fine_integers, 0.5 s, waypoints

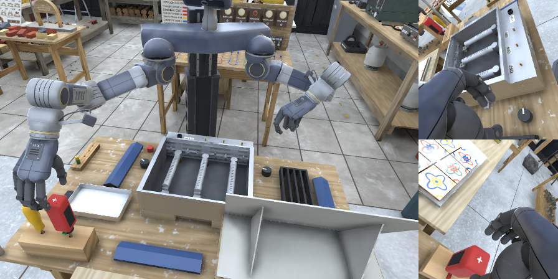R 617 -497 259, -3 -3 -100, 95 -30 -2, 63, tips 15 8 125, 21 86 126, 4 85 125, -13 86 122, -27 88 109. L 399 222 223, 0 0 -100, 0 100 0, 35, tips 15 -22 124, 24 -72 125, 6 -72 125, -10 -40 66, -21 -39 59. Base. Camera 1106 -228 761, -77 18 -61, 20 98 4
61738,-49650,25850,25221,18562,-612,6252,1498,792,12463,2067,8567,12585,422,8523,12537,-1270,8581,12159,-2729,8826,10921,39931,22150,22284,35,-31401,9,3452,1475,-2214,12412,2380,-7157,12488,617,-7175,12479,-972,-3991,6579,-2149,-3896,5948,0,0,0

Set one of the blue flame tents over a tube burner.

47494,-47910,29468,21931,22388,-309,6255,1507,750,12463,2072,8586,12585,426,8527,12539,-1266,8674,12156,-2711,8776,10922,35737,4333,20351,-1482,-31396,46,6643,1475,-614,12412,2380,-8757,12488,617,-8775,12479,-976,-3982,6576,-2114,-3905,5898,-27,-8,0
